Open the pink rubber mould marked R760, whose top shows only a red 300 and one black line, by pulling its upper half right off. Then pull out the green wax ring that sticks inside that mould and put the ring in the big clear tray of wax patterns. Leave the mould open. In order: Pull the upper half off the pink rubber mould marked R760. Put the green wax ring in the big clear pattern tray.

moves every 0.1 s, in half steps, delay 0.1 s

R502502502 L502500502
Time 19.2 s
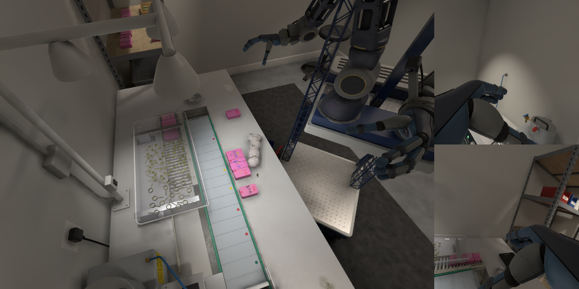C552 R534611456441573466423462552081t513490603i518589604m503590605r489590602e600520423 L561571305406535493504529596081t513510603i518411604m503411605r489410602e663518366

Rm500499500
Ri498500500m500484499r500491501
Ri496500500m500463488r500464495
Ri496500500m501454468r502447472 L502502500
Rm502466464r502458456
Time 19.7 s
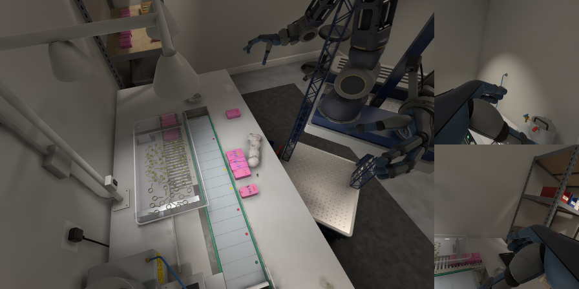C552 R534611456441573466423462552068t513490603i514589604m504551591r489551595e600520423 L561571305406535493504529596081t513510603i518411604m503411605r489410602e663518366

Rm501485474r502482465
Rr501497483
Rm500499494r500499494
Rt500501500i499498500r500500495
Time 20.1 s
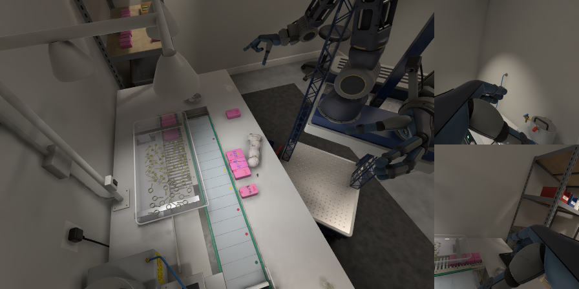C552 R534611456441573466423462552060t513489603i513588604m505536565r492533559e600520423 L561571305406535493504529596081t513510603i518411604m503411605r489410602e663518366

R497514506498504500500t500504501i499495501
R489532514494510497500t500507501i500495501
R480558520491518492500t500509502i500496501m500500499
R474580528490526490500t500519503i500487502m501500497r500500498
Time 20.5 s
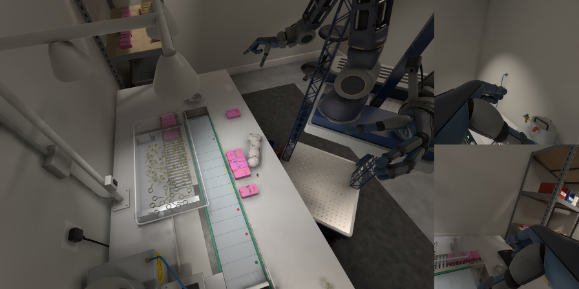C552 R532616458441574467425465556050t513495604i513579607m505536563r491533555e597521425 L561571305406535493504529596081t513510603i518411604m503411605r489410602e663518366

R473596531488530489500t500506501i500501500m500500499r500501500
R475604532488530489500t500514500i500491500m500500498r500501498
R480608529488530489500t501522498i501480499m500500497r500500498
R485610526490530490500t500490498i500508497m500500501r500500501
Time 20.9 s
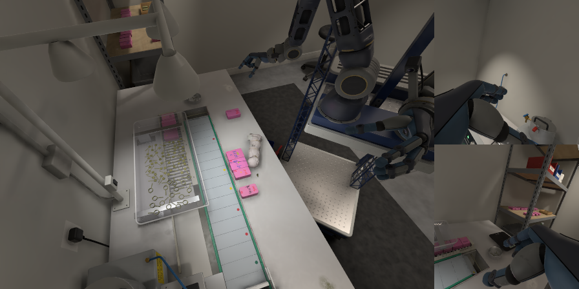C552 R527636464440576473437477574030t513510606i513570608m505536560r491534554e579531435 L561571305406535493504529596081t513510603i518411604m503411605r489410602e663518366

R490610520490530490500
R495610517488528489500i499518498r500500502
R497610514487528491500
R504612513489528492500i500502500
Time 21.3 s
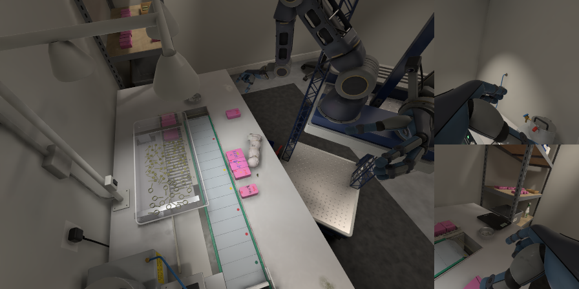C552 R524660469441578479453488587047t513499605i513581605m505536562r491534555e560548443 L561571305406535493504529596081t513510603i518411604m503411605r489410602e663518366

R508610510490524490500
R509604506491522492500
R509586504493520493500
R510564502495514495500
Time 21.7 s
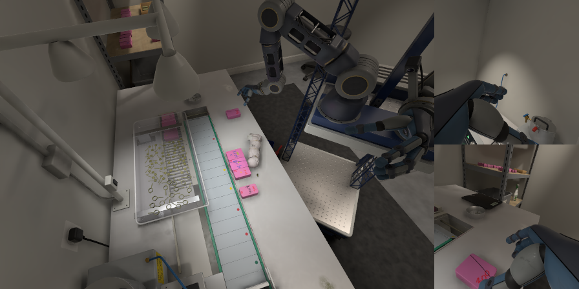C552 R526683471442580483469497595050t513497604i513582605m505536562r491534555e548568449 L561571305406535493504529596081t513510603i518411604m503411605r489410602e663518366

R506538501496508497500
R504516501
hold
hold
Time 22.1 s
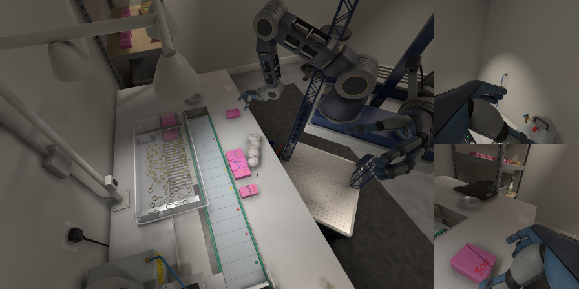C552 R527690471443581485474500596050t513497604i513582605m505536562r491534555e544576450 L561571305406535493504529596081t513510603i518411604m503411605r489410602e663518366

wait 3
R504502503
hold
hold
R498502500t500502500i500499500
R482514497502500492500t500505501i500496501
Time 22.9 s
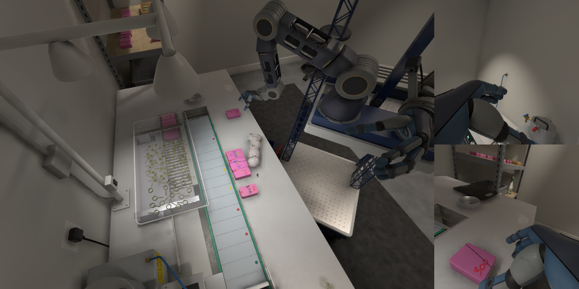C552 R527690471443581485474500596050t513497604i513582605m505536562r491534555e544576450 L561571305406535493504529596081t513510603i518411604m503411605r489410602e663518366

R465528491503500484500t500514501i500488501m500500499r500500498
R452540486506500481500t500505501i500497501m500500501r500499500
R450546486505500483500t500510500i500491500m500500499r500500499
R461544490502500488500t500494499i500505499m500500501r500500501
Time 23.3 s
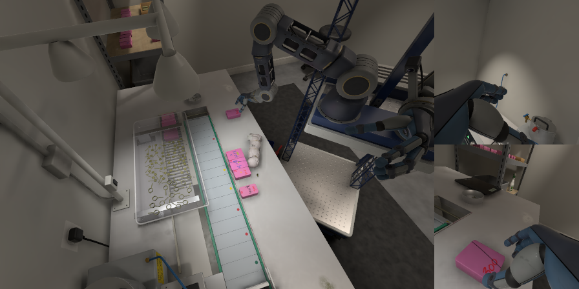C552 R519696469452587487474500596037t513506605i513575607m505536562r492533555e538579441 L561571305406535493504529596081t513510603i518411604m503411605r489410602e663518366

R477534493501500494500
R490518498t500492499
hold
hold
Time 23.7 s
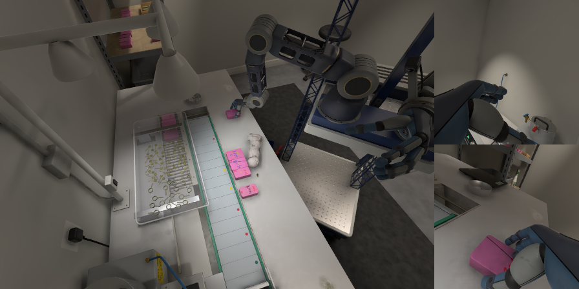C552 R514702468456589488474500596044t513500604i513578606m505536563r491534555e536583438 L561571305406535493504529596081t513510603i518411604m503411605r489410602e663518366

R502502500
Rt499506500i500496500
hold
Rt500506500
Rt500505500i500496500
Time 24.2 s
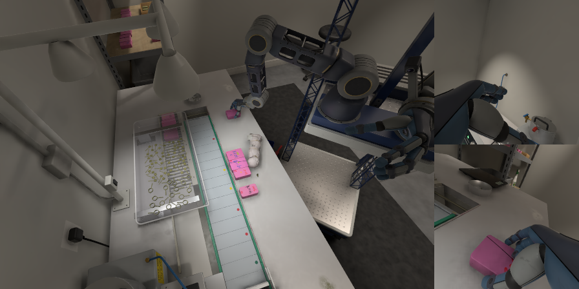C552 R514702468456589488474500596038t512505604i513575606m505536563r491534555e536583438 L561571305406535493504529596081t513510603i518411604m503411605r489410602e663518366

Rt500504500
Rt500500501i500496500
Rt500498500i500496500
Ri500496500
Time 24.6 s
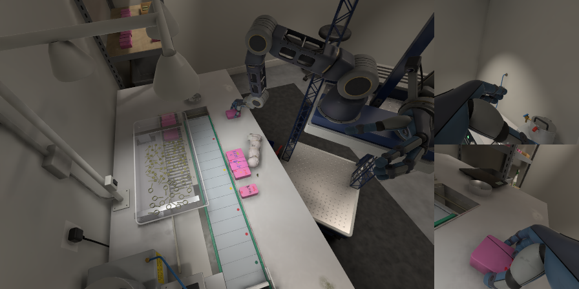C552 R514702468456589488474500596035t512506605i513570606m505536563r491534555e536583438 L561571305406535493504529596081t513510603i518411604m503411605r489410602e663518366

Ri500501500
Rt500506500i500495500m500500499r500500499
Rt501513500i501489499m500500497r500500498
Rt501517499i501484498r500500497
Rm500500497
Rt501517498i502483497m500500497r500500498
Rr500500498
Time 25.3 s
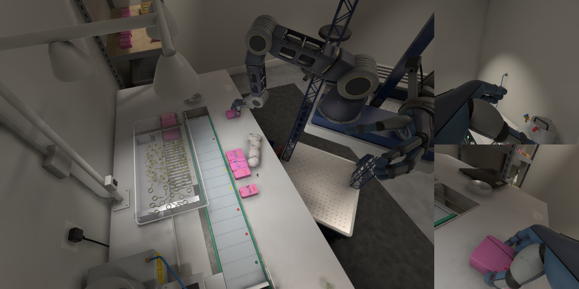C552 R514702468456589488474500596032t512508605i512568605m505536559r492534552e536583438 L561571305406535493504529596081t513510603i518411604m503411605r489410602e663518366

Rm500500497r500500498
Rr500500498
hold
Rm500500498r500501498 Li499500500m500506500r500501500
Li498500500m500528495r500517501
Li496500500m501547477r501544490
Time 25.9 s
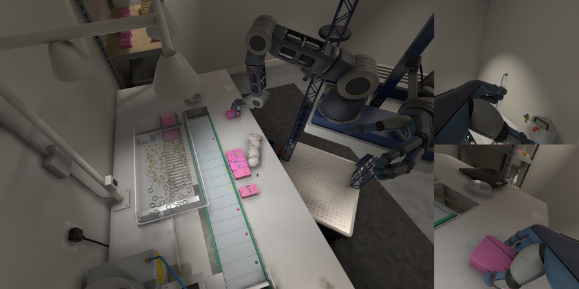C552 R514702468456589488474500596031t512508605i513568605m505536555r491534549e536583438 L561571305406535493504529596081t513510603i517411604m503415605r489411602e663518366

Ri501484498m500501499r500501499 Li496500500m502542464r502552464
Lm502522468r502535457
Lm501507482
Lm500502493
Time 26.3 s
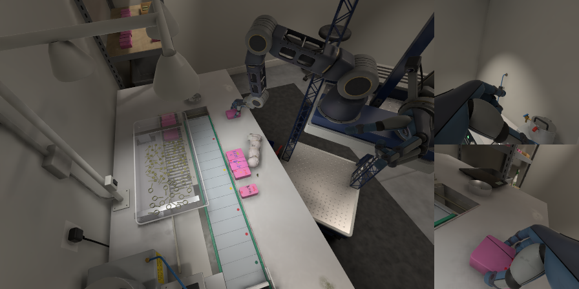C552 R514702468456589488474500596032t512509605i513568605m505537553r491535548e536583438 L561571305406535493504529596061t513510603i513412604m505463569r491466565e663518366

Lm500500495r500500495
R502496500 L504504501t500495501i500505501r500499496
R500478498 L503520494498506498500t500489501m500500498
R498456491500498500500 L505544485499514494500t500492501i500505500
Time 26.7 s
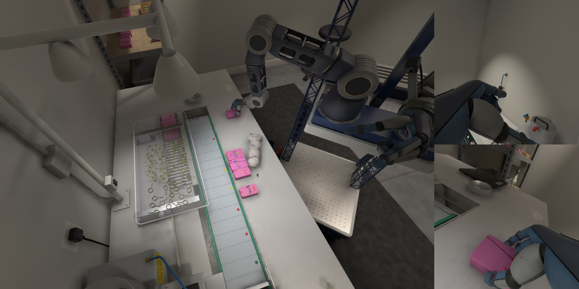C552 R514701468456589488474500596032t512509605i513568605m505537553r491536548e536583438 L561571305406535494505529596055t513507604i513417606m505463563r492466556e663518365

R490442467500490500500 L507570475498522489500t500495500i500501499
R481436439500484500500 L508590469499528485500i500499499
R475440418500478500500 L508600467499532484500i500497498
R473450407500474500500 L510604467499534484500i500497498
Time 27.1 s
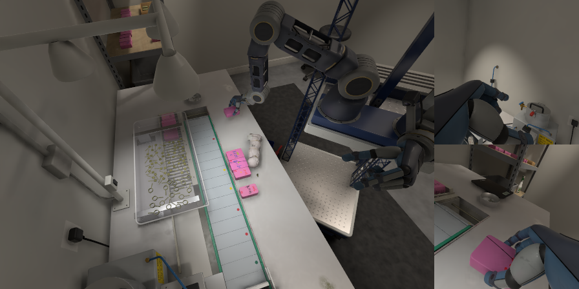C552 R510687456458589483463500593032t512509605i513568605m505537553r491536548e539568429 L562590299411545512527529592044t513500604i513423607m505464562r492466556e653522354

R481460400500472500500 L508606471497534483500i500496498
R487466398500472500500 L505606473497534483500t500496501i500495499
R498472394500470500500 L505606476497532483500t500485501i500507501m500500498r500500498
R507478393500468500500 L503608482499532484500t500501500i500498498m501500500r500501500
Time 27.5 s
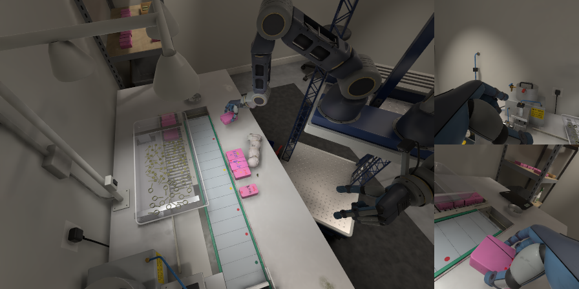C552 R507680433462589475444500583032t512509605i513568605m505537553r491536548e541560417 L563613293423555532552525582040t513495605i513422607m505464562r492466555e643532335

R513484392498466500500 L502608488499532485500m500500501e457562428
R517488391498466500500 L500608490497530485500i500495498m500500501r500500501
R521492392500468500500 L497608495497530485500t500494500i500505501r500500499
R523494392500468502500 L498610498499530485500t500501500i500501500r500499500
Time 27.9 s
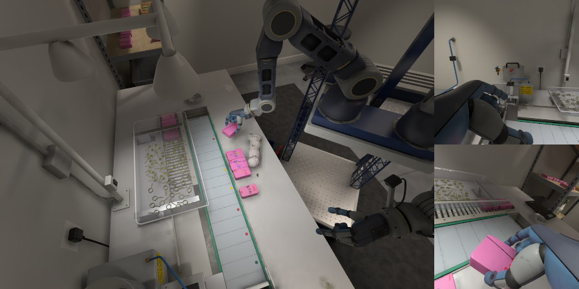C552 R509677412469589467428500569032t512509605i513568605m505537553r491536548e542557409 L563634291437563545570520569044t513499605i513421605m505464562r492466556e636542324

R527498393500466500500 L497610504499528485500
R529500394498466500500 L494608509497526485500
R529500394498466500500 L491608513496526487500e457578471
R531502394500466500500 L493608517498526487500r500501500e456582477
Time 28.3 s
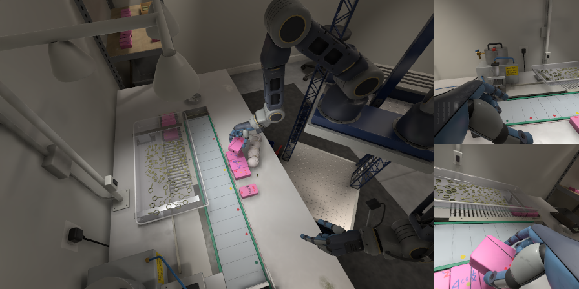C552 R516676385479589460411500546032t512509605i513568605m505537553r491536548e543556394 L562661293457570557586512550044t513500605i513422605m505464562r492466556e626563311

R535504395500466500500 L492608521498524487500
R537506395500466500500 L491606527498522487500
R539508396500466500500 L490600529498522489500
R540510398498466500500 L488592528498520489500
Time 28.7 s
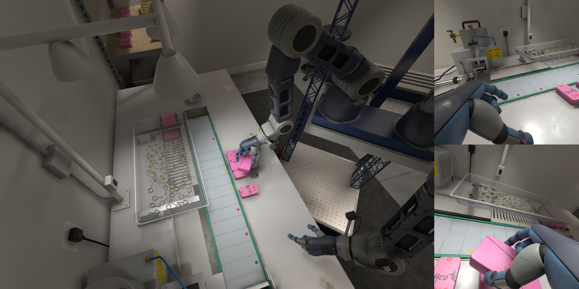C552 R523678362490589456403500522032t512509605i513568605m505537553r491536548e546558381 L561684298474574562594504534045t513500605i513422605m505464562r492467556e618581308

R546514401498468500500 L491572523498514491500
R551518404500468500500 L495550517499510496500
R557524407500468500500 L498526510
R562532414498470500500
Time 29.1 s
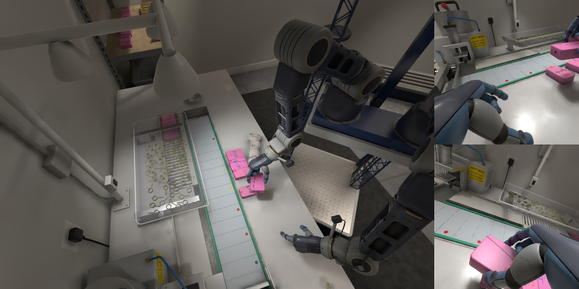C552 R532681343500589455400500501032t512509605i513568605m505537553r491536548e548560372 L559695302482575564596500526045t513500605i513422605m505464562r492467556e614590308

R570540424498472500500
R575546431500474500500
R571550440500478502500e511556443
R559552450500480500500
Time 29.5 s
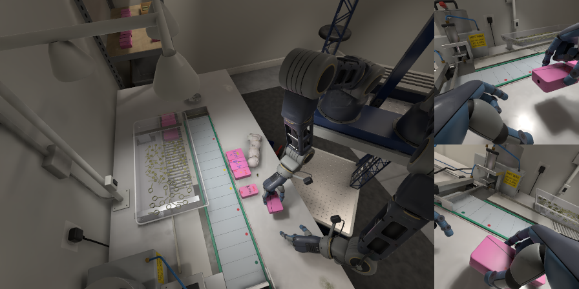C552 R547690326509589456402501481032t512509605i513568605m505537553r491536548e550570358 L559695302482575564596500526045t513500605i513422605m505464562r492467556e614591308

R536552470500488500500
R516546489
R504536499
R502522500
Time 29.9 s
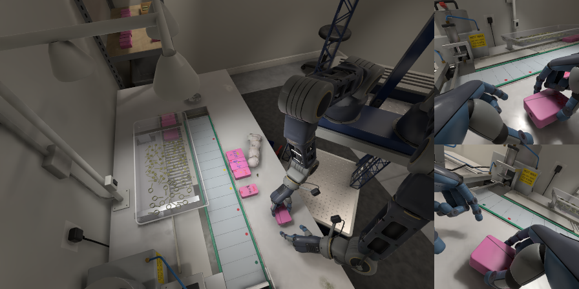C552 R554701321512589456403500474032t512509605i513568605m505537553r491536548e550584350 L559695302482575564596501526045t513500605i513422605m505464562r492467556e614591308

R500510502
hold
hold
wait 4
L502502502
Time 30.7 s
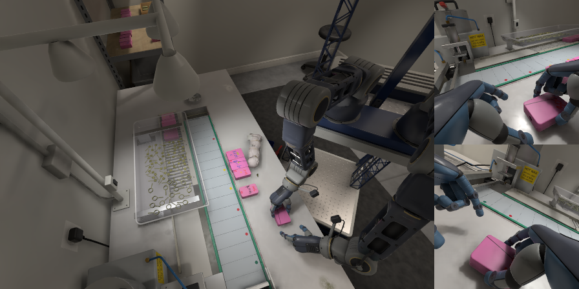C552 R553702321512589456403500474032t512509605i513568605m505537553r491536548e550585350 L559695302482575564596501526045t513500605i513422605m505464562r492467556e614591308

hold
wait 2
L497512516498500498500
L492526533
L487536544
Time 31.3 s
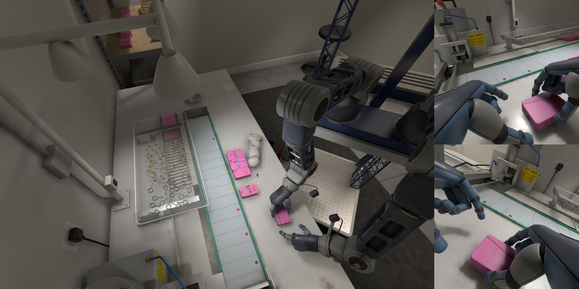C552 R553702321512589456403500474032t512509605i513568605m505537553r491536548e550585350 L558698305483576563596500526045t513500605i513422605m505464562r492467556e613592309

L487538546
L490532541
L493524527
L497514516
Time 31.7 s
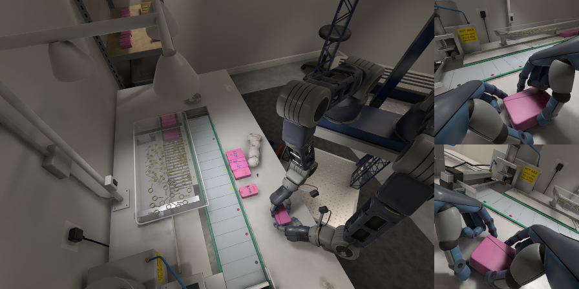C552 R553702321512589456403500474032t512509605i513568605m505537553r491536548e550585350 L556705313483576563596500526045t513500605i513422605m505464562r492467556e610597311

hold
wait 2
Lt500497500i500505500
hold
Rt502516498m500500499r500501499 Lt500497500i500505500
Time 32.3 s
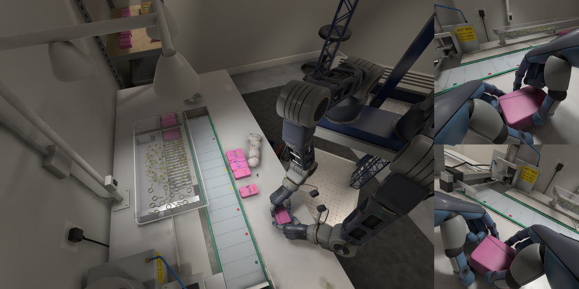C552 R553702321512589456403500474032t512509605i513568605m505537553r491536548e550585350 L556705314483576563596500526043t513499605i513423605m505464562r492467556e610597311

Lt500497500i500505500
Lt500497500i500505500
Li499500500
L502500502t500497500
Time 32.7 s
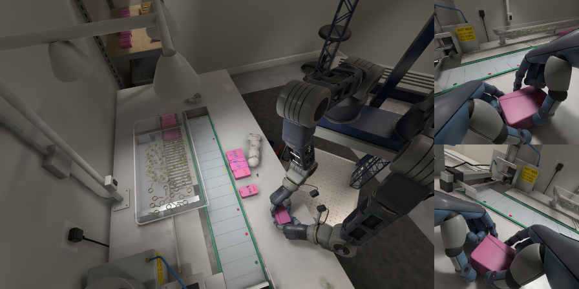C552 R553702321512589456403500474032t513508605i513568606m505537552r491537547e550585350 L556705314483576563596500526036t513495605i513429605m505464562r492467556e610597311

Lt500497500i500499500
Lt500497500
Lt500499500i500504500
Lt500493500i500511500m500500498r500499498
Lt501485498i502518498m500500497r500500497
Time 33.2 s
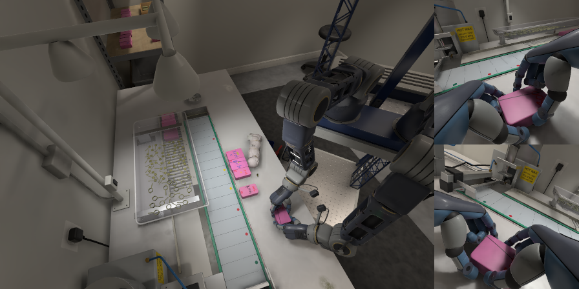C552 R553702321512589456403500474032t513508605i513568606m505537552r491537547e550585350 L556705314483576563596500526033t513492605i512429605m505464562r492467555e610597311

Lt501481497i502520497
Lm500500497r500500498
Lt501480496i502522496r500500498
Lm500500497r500500498
Lt501481497r500500498
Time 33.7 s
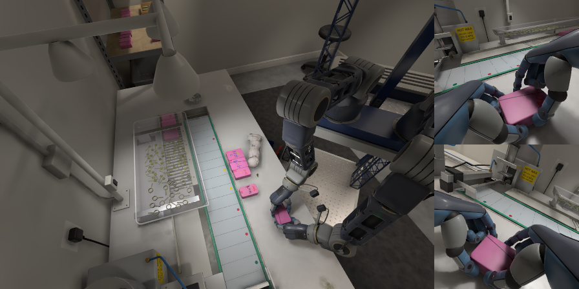C552 R553702321512589456403500474032t513508604i513568606m505537552r491537547e550585350 L556705314483576563596500526028t513488604i513431605m505463558r492466552e610597311

Lm500500497r500500498
hold
Lm500500498r500499498
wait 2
R502496500 L502504500m500499499r500499499
R502488500 L502506500
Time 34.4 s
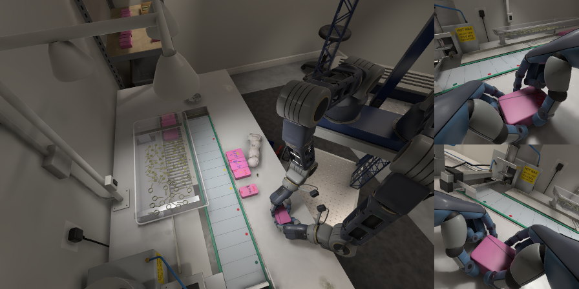C552 R553702321512589456403500474032t513508605i513568606m505537552r491537547e550585350 L556705314483576563596500526028t513489604i513432605m505463554r492465548e610597311

R500476502 L502506500
R498470508
R492474533
R486484560
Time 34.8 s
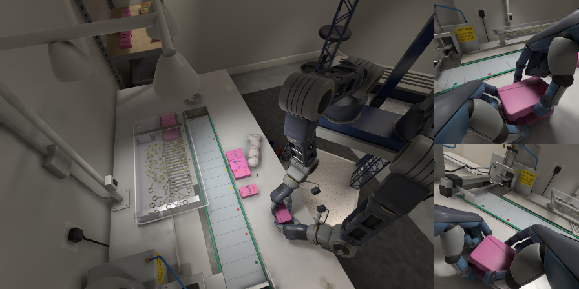C552 R553696323512589456403500474032t513508604i513568606m505537552r491537547e550579352 L556705314483576563596500526029t514489605i514432605m505462553r492464547e610598311

R479494575
R478504579 L502504502
R482516572
R487526558
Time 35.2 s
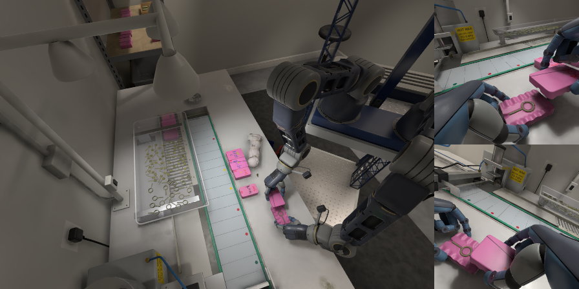C552 R548697339512589456403500474032t513508604i513568606m505537552r491537547e542581362 L556705314483576563596500526029t514489605i514432605m505462553r492464547e610598311

R491534535
R497538514
R500530502
R502520500
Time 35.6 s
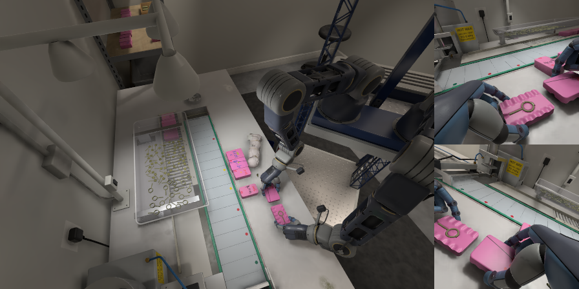C552 R547703344512589456403500474032t513508604i513568606m505537552r491537547e539588364 L556705314483576563596500526029t514489605i514432605m505462553r492464547e610598311

hold
R502504500
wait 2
Rt500517498
Rt500513499i501489499m500500501
Rt500503501i500501501m500500503r500499501
Rt500494501i500514500m500499506r500499504
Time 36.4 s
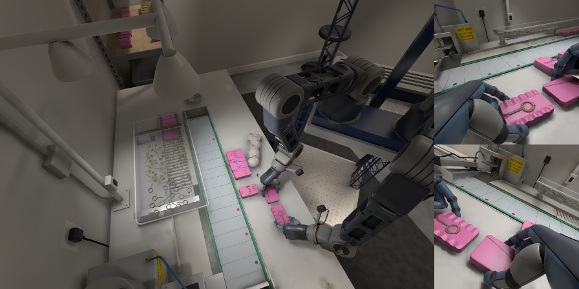C552 R547705344512589456403500474032t513508604i513568606m505537553r491537547e539590364 L556705314483576563596500526029t514489605i514432605m505462553r492464547e610598311

Rt500485500i500518499m500499507r500498506
Rm500499506r500500506
Rt500487498i500508498m500500504r500499505
hold
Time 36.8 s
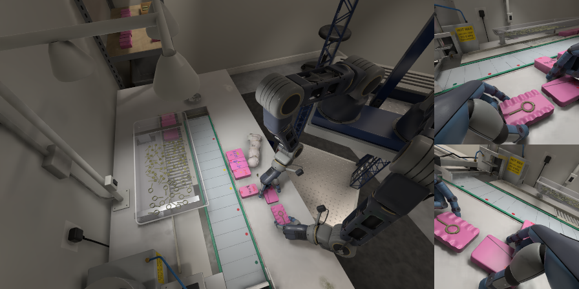C552 R547705344512589456403500474052t513496605i513585605m505536560r492535552e539590364 L556705314483576563596500526029t514489605i514432605m505462553r492464547e610598311

hold
hold
R502480500500496500500t500506501i500496501 L502502502t500485498i501515498
R503460496500492502500t500511499i500489497 L502500502t500495500i500505500
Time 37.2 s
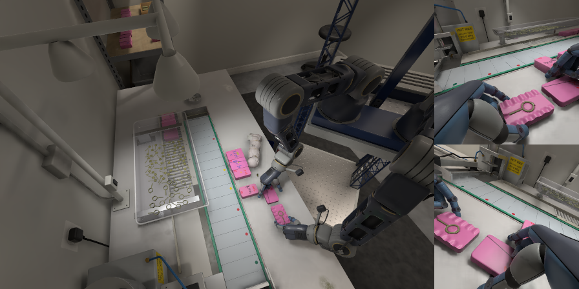C552 R547705344512589456403500474060t513490603i513589604m505536562r492534555e539590364 L556705314483576563596500526029t514489605i514432605m505462553r492464547e610598311

R504458491501482504500t500514493i500485490 Lt500501500i500499500
R505470485503472505500t500512489i500488489 Lt500503500i500497500
R506482481505466507500t500512497i500493501m500500499r500500499 Lt500504500i500496500
R506490479505464507500t499499498i500500498m500500501r500500501 Lt500510500i500490500m500501504r500501504
